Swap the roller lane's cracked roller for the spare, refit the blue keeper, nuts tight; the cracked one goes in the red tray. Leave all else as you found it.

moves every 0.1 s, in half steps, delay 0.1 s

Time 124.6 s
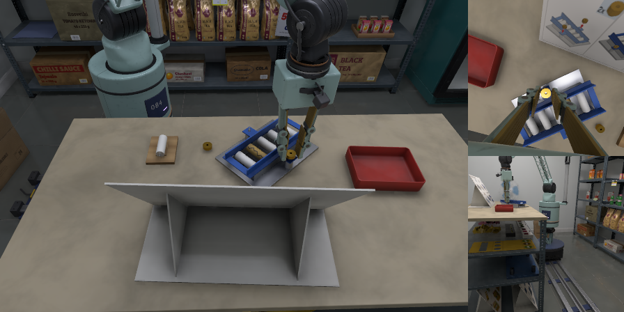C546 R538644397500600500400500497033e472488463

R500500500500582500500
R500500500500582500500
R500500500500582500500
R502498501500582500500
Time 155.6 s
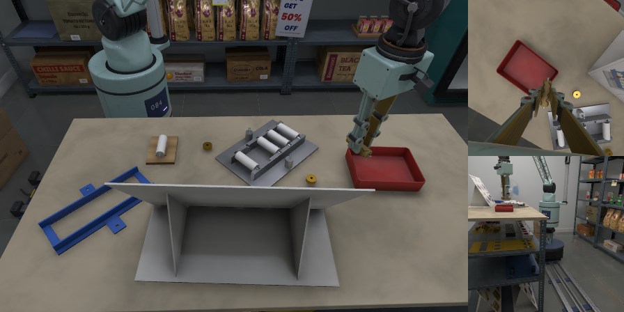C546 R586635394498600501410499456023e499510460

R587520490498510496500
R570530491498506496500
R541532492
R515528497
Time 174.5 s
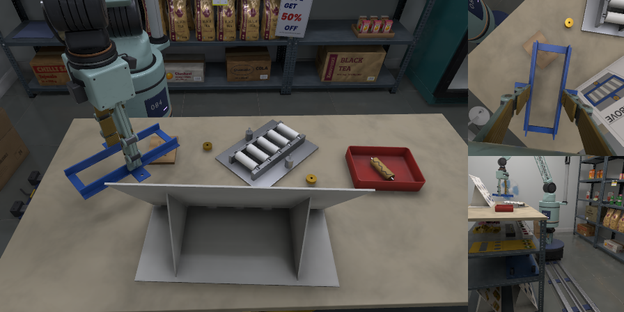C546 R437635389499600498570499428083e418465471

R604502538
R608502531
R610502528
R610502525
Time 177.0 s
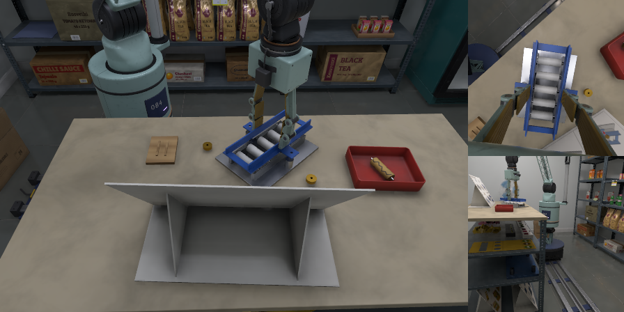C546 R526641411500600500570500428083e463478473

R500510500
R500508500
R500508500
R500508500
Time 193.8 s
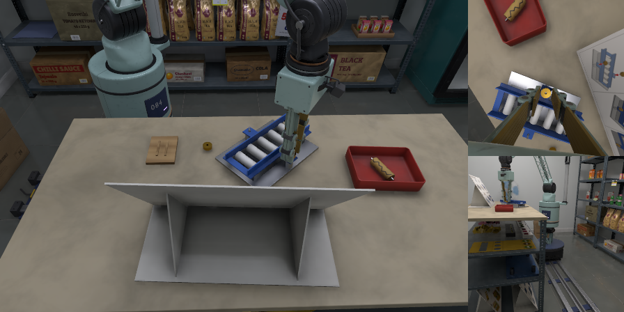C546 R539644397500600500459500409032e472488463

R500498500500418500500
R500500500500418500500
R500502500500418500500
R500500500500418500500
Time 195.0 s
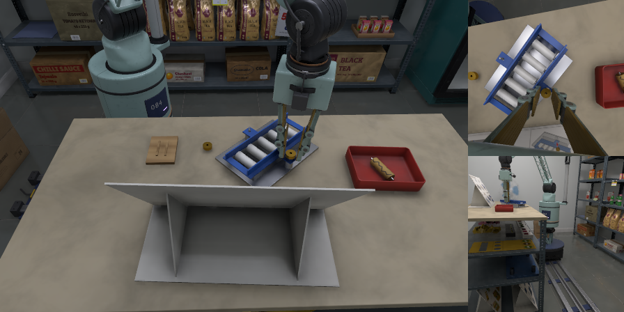C546 R539644397500600500599500487032e472488463

R500500500500420500500
R500500500500418500500
R500500500500428500500
R500500500500460500500
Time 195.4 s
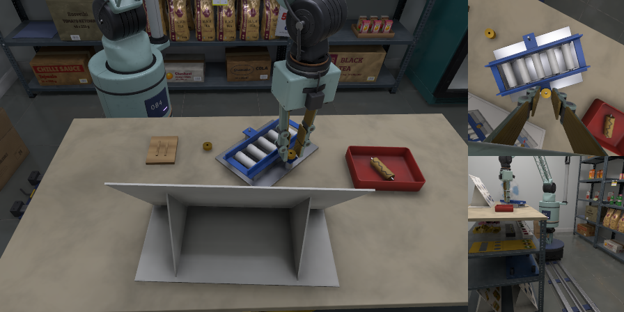C546 R539644397500600500589500546032e472488463

R500500500500488500500
hold
hold
R500500500500508500487
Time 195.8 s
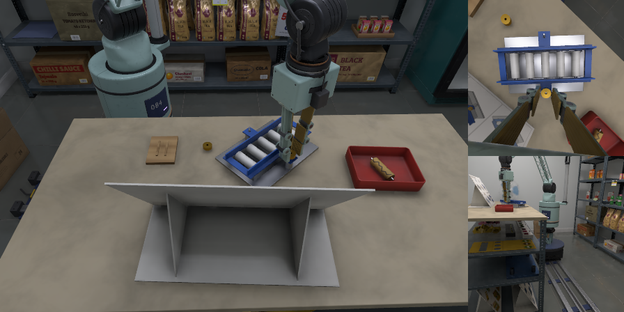C546 R539644397500600500583500556032e472488463

R500500500500518500500
R500500500500542500500
R500500500500568500500
R500500500500580500500
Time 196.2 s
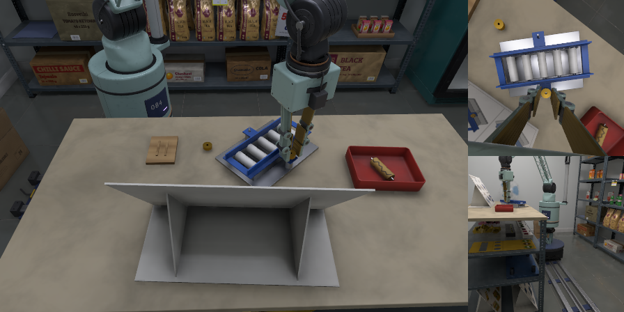C546 R539644397500600500593500536027e472488463

R500500500500582500500
R500500500500582500492
R500500500500582500500
R500500500500582500500
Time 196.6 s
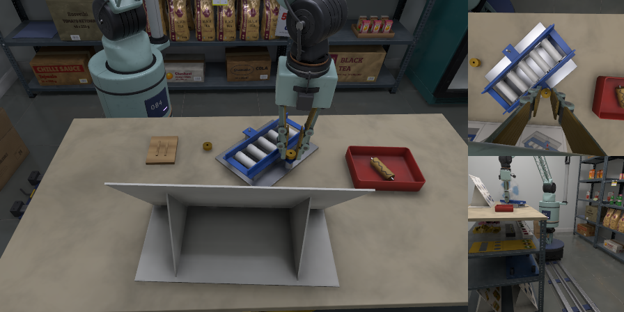C546 R539644397500600500597500475026e472488463

R500500500500582500500
R500500500500582500500
R500500500500582500500
R500500500500582500500
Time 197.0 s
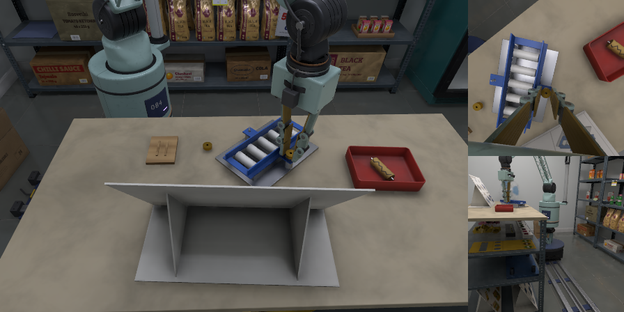C546 R538644397500600500564500423026e472488463

R500500500500582500500
R500500500500580500500
R500500500500582500500
R500500500500582500500
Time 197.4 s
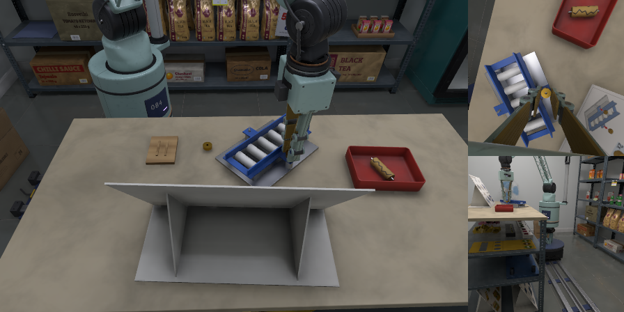C546 R538644397500600500508500400026e472488463

R500500500500582500500
R500500500500582500500
R500500500500582500500
R500500500500580500500
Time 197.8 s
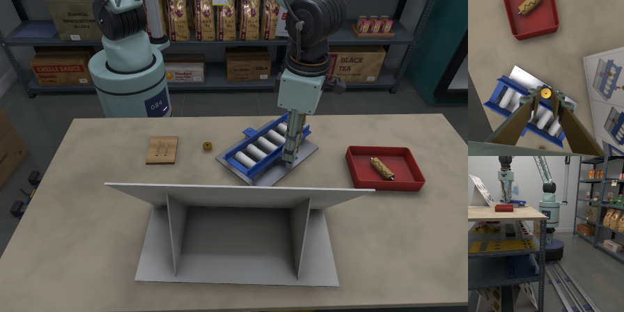C546 R538644397500600500448500414026e472488463

R500500500500580500500
R500500500500582500500
R500500500500582500500
R500500500500582500500
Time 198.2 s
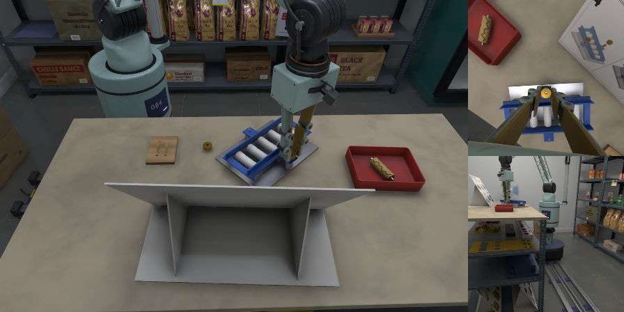C546 R539644397500600500408500460026e472488463

R500500500500582500500
R500500500500582500500
R500498500500582500500
R498498499500582500500
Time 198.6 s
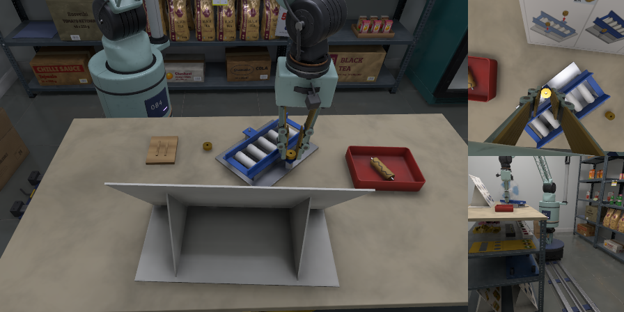C546 R539644397500600500402500521026e472488463

R498498499500582500500
R500498500500582500500
R500498500500582500500
R500498500500582500500
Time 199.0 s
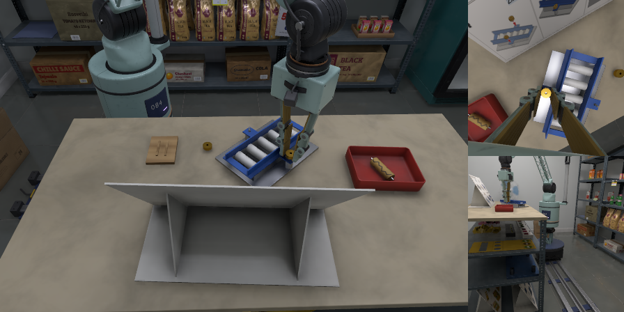C546 R539644397500600500432500574026e472488463

R498498499500582500500
R498498499500580500500
R498498499500580500500
R500498500500582500500
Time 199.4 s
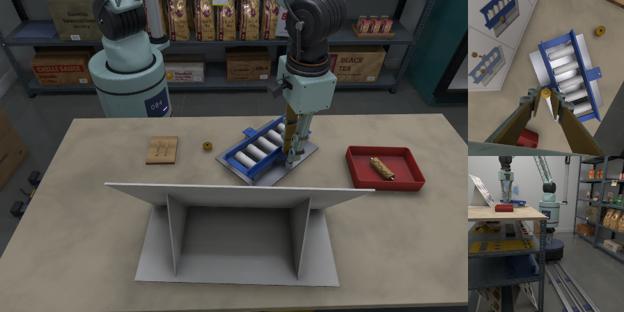C546 R539644397500600500487500599026e472488463

R500498500500582500500
R500498500500582500500
R498498499500572500500
R498498499500542500500
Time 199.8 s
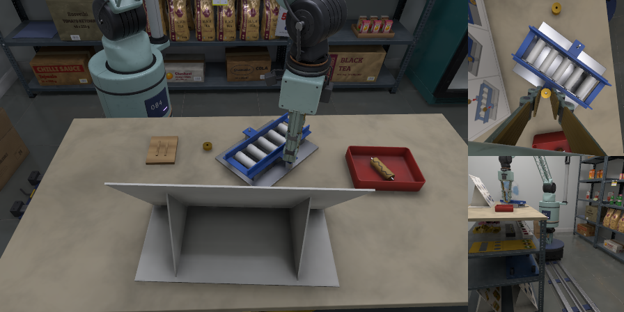C546 R539644397500600500546500589026e472488463

hold
hold
R500500500500492500510
R500500500500482500506
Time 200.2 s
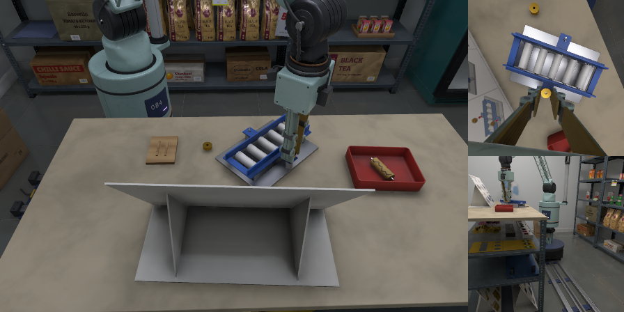C546 R539644397500600500556500583026e472488463

R500500500500456500500
R500500500500432500500
R500500500500420500500
R500500500500416500500
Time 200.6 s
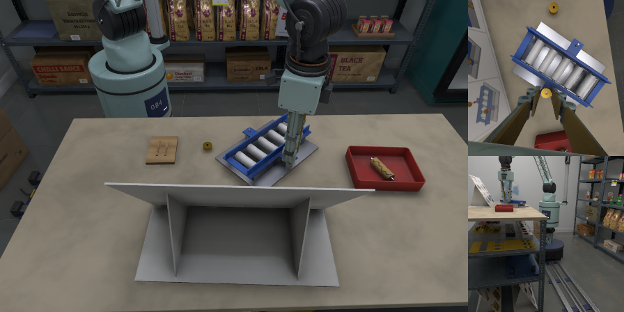C546 R539644397500600500522500598032e472488463

R500500500500418500500
R500500500500418500500
R500500500500418500500
R500500500500418500500
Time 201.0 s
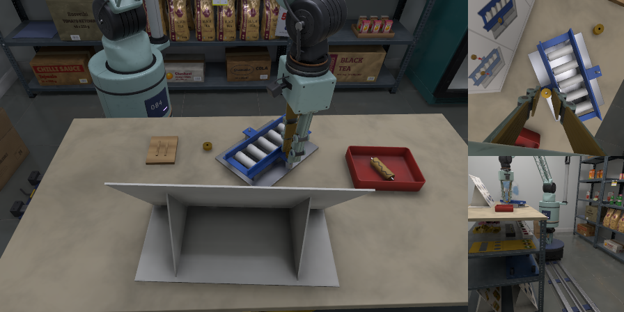C546 R539644397500600500460500592032e472488463

R500500500500418500500
R500500500500418500500
R500500500500418500500
R500500500499418502500
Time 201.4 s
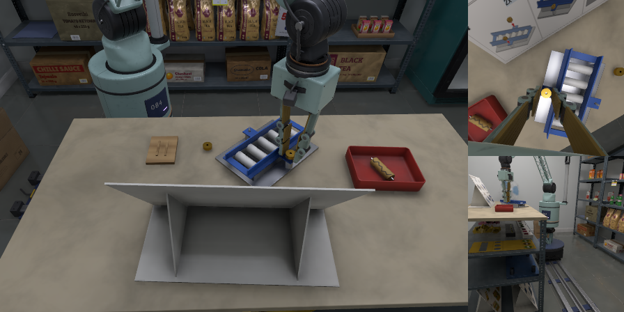C546 R539644397500600500414500552032e472488463

R500500500499418502500
R500500500500418500500
R498500499500418500500
R500500500500418500500
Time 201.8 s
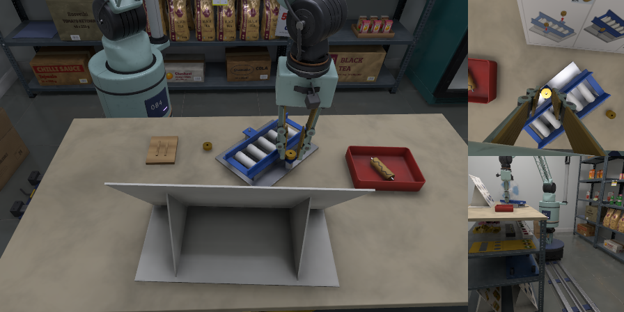C546 R539644397500600500400500492032e472488463

R500500500502420501500
R500500500502420501500
R500502500500418500500
R500500500500418500500
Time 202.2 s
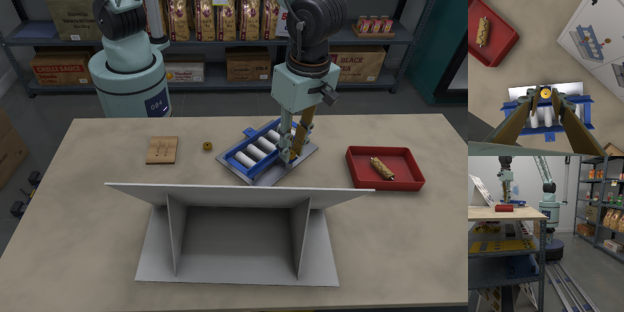C546 R539644397500600500423500436032e472488463

R500500500500418500500
R500500500500418500500
R500500500500418500500
R500500500500418500500
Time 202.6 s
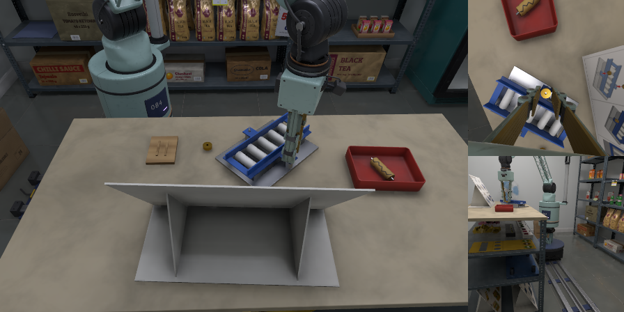C546 R539644397500600500475500403032e472488463

R500500500500418500500
R500500500500418500500
R500500500500418500500
R500500500500418500500
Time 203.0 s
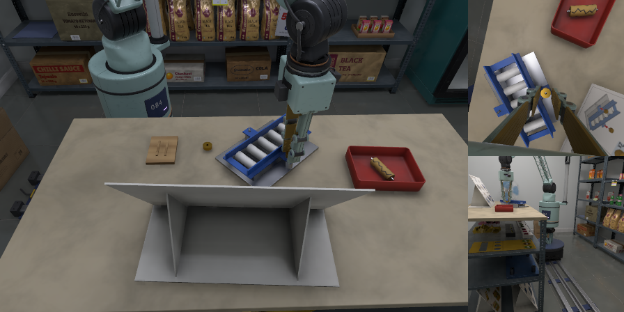C546 R539644397500600500536500407032e472488463

R500500500500418500500
R500500500500420500500
R500500500500420500500
R500500500500418500500
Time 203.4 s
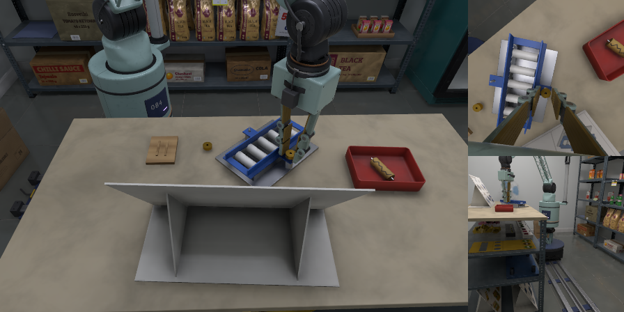C546 R539644397500600500583500445032e472488463

R500500500500418500500
R500500500500418500500
R500500500500418500500
R500500500500418500500
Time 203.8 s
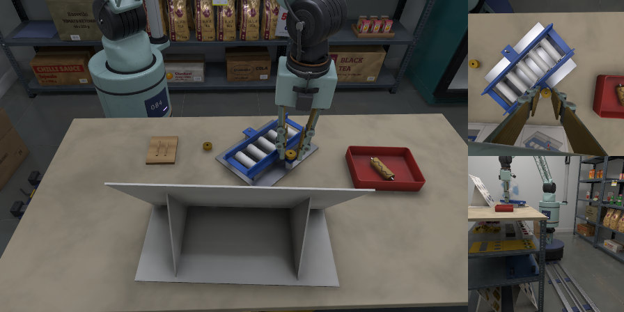C546 R539644397500600500600500504032e472488463

R500500500500418500500
R500500500500428500500
R500500500500460500500
R499500502500488500500
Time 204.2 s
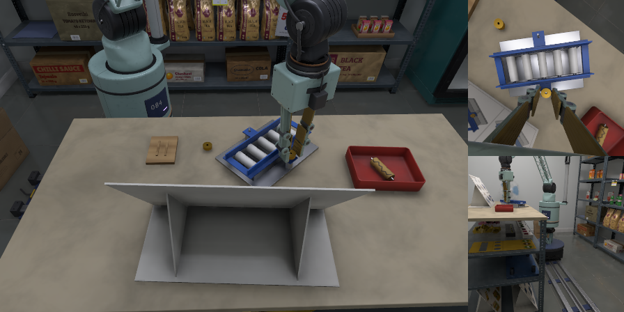C546 R539644397500600500583500556032e472488463

hold
R500500500
R501500498500504500487
R500500500500508500500
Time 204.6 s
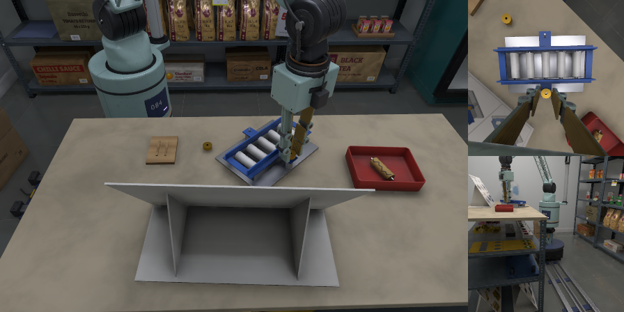C546 R539644397500600500582500557032e472488463

R500500500500520500500
R500500500500548500500
R500500500500572500500
R500500500500582500500
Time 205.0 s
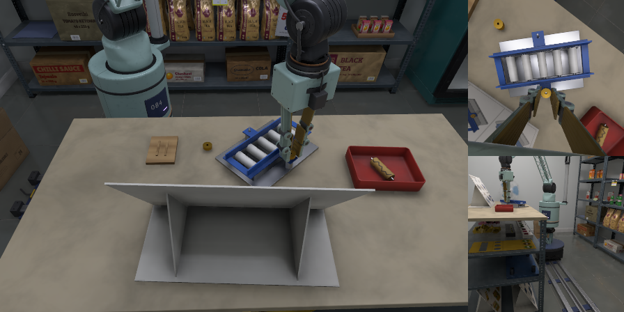C546 R539644397500600500594500534027e472488463

R500500500500582500500
R500500500500582500500
R500500500500582500500
R500500500500582500500
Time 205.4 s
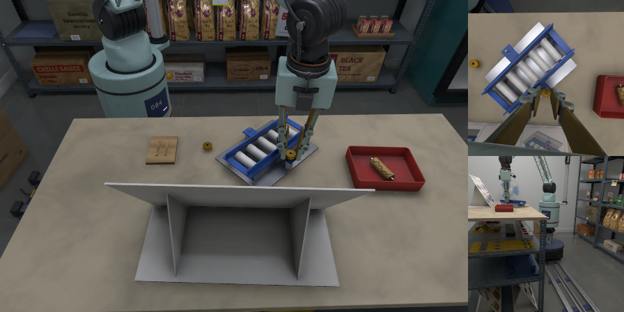C546 R539644397500600500596500473027e472488463

R500500500500582500500
R500500500500582500500
R500500500500582500500
R500500500498582499500
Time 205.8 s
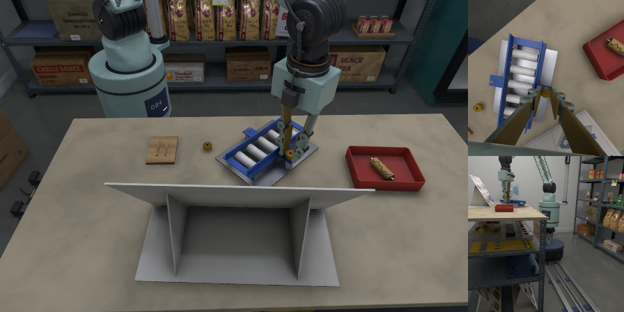C546 R538644397500600500563500422027e472488463

R500500500498582499500
R500498500500582500500
R500498500500582500500
R500498500500582500500
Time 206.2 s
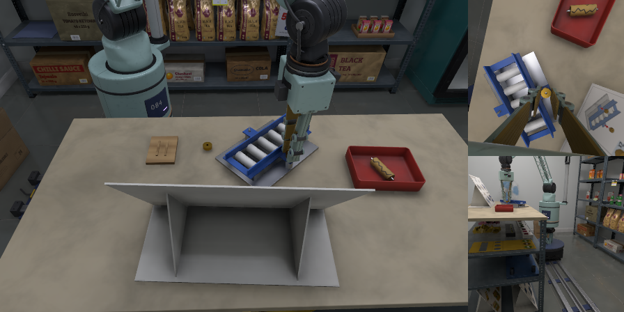C546 R538644397500600500505500400027e472488463

R501498498500582500500
R501498498500582500500
R501498498498580499500
R501498498498582499500
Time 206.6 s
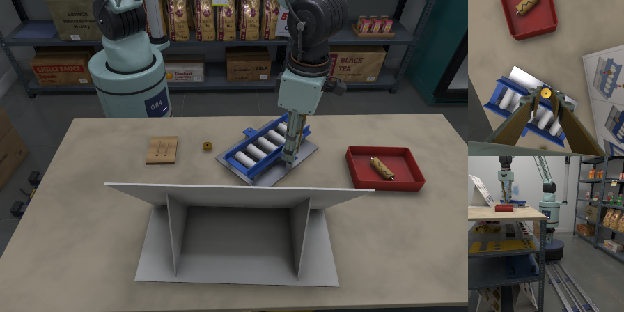C546 R538645397499600500446500416026e473488463

R501498498498582499500
R500498500500582500500
R500498500500582500500
R498498499498582499500
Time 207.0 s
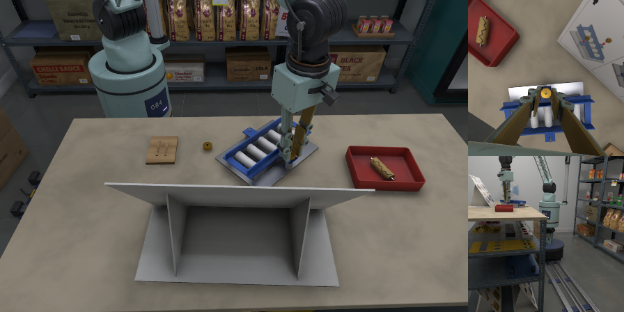C546 R539645397499600500407499462026e473488463

R498498499498582499500
R500498500500582500500
R500498500503582500500
R500498500500582500500
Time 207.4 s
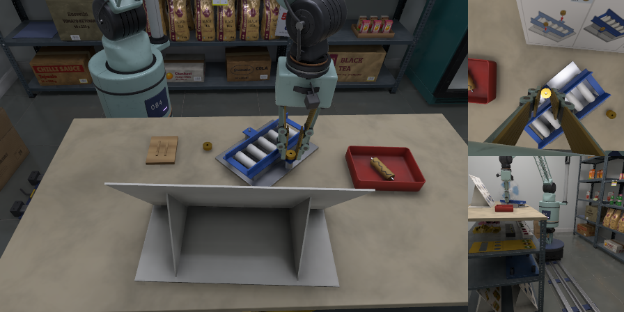C546 R539645397500600500403500523026e472488463

R498498499498582499500
R500498500497582500500
R500498500500582500500
R500498500500582500500
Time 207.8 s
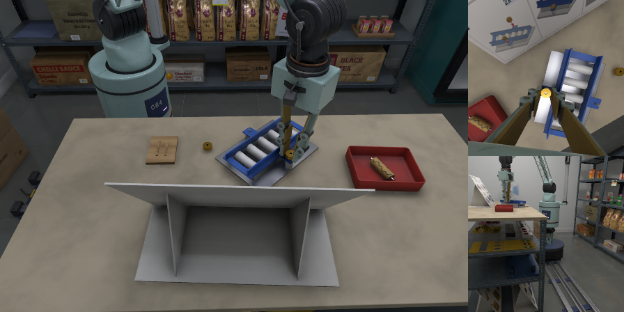C546 R539645397500600499434500576026e472488463

R498498499501582498500
R498498499501582498500
R500498500500582500500
R500498500499582502500
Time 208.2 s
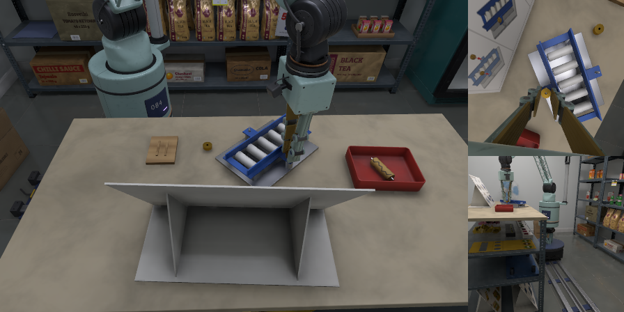C546 R539645397500600500490500600026e472488463

R500498500500580500500
R500498500498582499500
R500498500498566499500
R500498500500534500500
